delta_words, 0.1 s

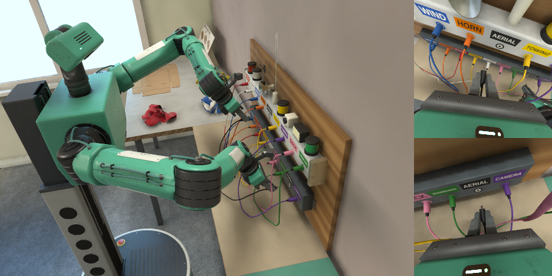R 149 808 844, 57 82 6, 11 0 -99, 13. L 81 638 1064, 54 82 18, 31 0 -95, 12. Base. Camera 913, -6 56 83, 99 10 0

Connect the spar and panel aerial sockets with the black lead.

R right 19 down 1 away 2 ccw 1 close 12 L right 35 up 3 near 11 cw 7 close 12 B500500500
